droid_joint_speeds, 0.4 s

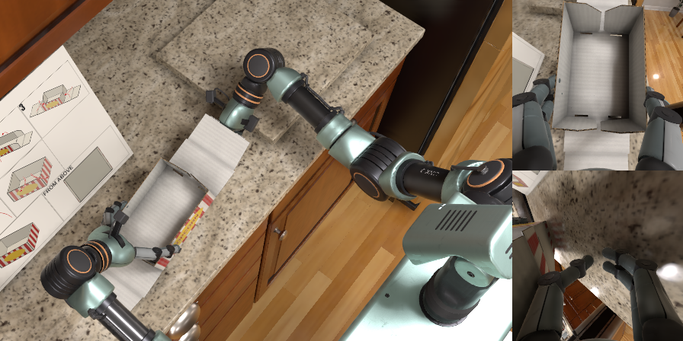R joints 35 9 63 55 -101 92, 589 -150 952, -3 72 -69, 3 -69 -72, 12, tips 0 -15 145, 12 14 146, -12 15 147. L joints 30 2 81 54 -101 18, 571 71 1008, 4 -78 -63, -100 -5 0, 118, tips 0 73 145, 12 -61 147, -12 -62 149. Torso joints 788. Base. Camera 87 456 2425, 25 -39 -89, -77 -63 6

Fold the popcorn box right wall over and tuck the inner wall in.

[0.01, -0.05, 0.11, -0.02, -0.07, 0.11, 0.90, 0.000, 0.000, 0.000, 0.000, 0.000, 0.000, 0.000, 0.000, 0.000, 0.02, -0.34, -0.07, -0.85, -0.07, -0.12, 0.17, 0.000, 0.004, 0.001, 0.000, 0.000, 0.000, 0.000, -0.003, 0.001, 0.000, 0.000, 0.000, 0.000]
